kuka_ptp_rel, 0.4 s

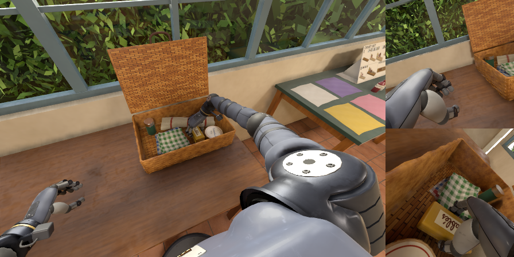R joints 47 43 -49 45 101 -74 -96, 562 -380 40, 0 0 -100, 19 98 0, 49, tips 15 12 124, 23 76 125, 6 76 125, -10 43 56, -22 42 51. L joints 47 71 -81 129 -3 -34 102, 470 171 192, 28 -45 -85, -94 8 -34, 30, tips 15 -24 124, 21 -70 126, 4 -69 125, -13 -70 122, -27 -72 109. Torso joints 791. Base. Head -35 48. Camera 115 -45 701, 55 -38 -74, -57 -82 0

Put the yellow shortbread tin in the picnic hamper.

R: PTP_REL {A1 -0.14, A2 -1.28, A3 0.11, A4 -2.46, A5 -0.17, A6 0.34, A7 -1.72}
R: GRIP(34.3)
R: SET_thumb({thumb_x 1.5, thumb_y -0.1, thumb_z -0.9})
R: SET_middle({middle_x -0.1, middle_y -0.1, middle_z -1.1})
L: GRIP(29.9)
